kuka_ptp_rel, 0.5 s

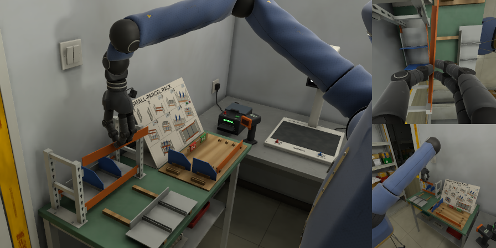R joints 121 10 -115 90 -71 30 -5, 791 68 237, 0 0 -100, -99 11 0, 0, tips 0 -11 176, 15 8 177, -15 8 177. Torso joints 609. Base. Camera 150 787 769, 43 -79 -44, -86 -50 6

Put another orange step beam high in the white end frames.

PTP_REL {A1 -0.40, A2 -1.15, A3 -0.05, A4 -1.63, A5 -0.11, A6 0.25, A7 -0.43}
